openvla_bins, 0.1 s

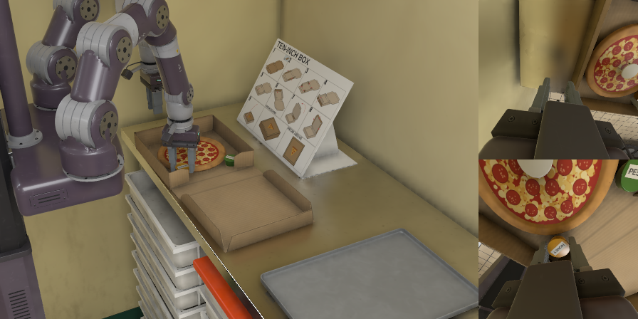R -159 20 1714, 0 87 49, 99 7 -12, 42. L -263 -163 1906, 1 87 49, 48 42 -77, 33. Base. Camera 1788, 0 -87 -49

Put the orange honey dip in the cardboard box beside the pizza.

128 131 129 128 128 128 97 128 128 128 128 128 128 89 128 128 128
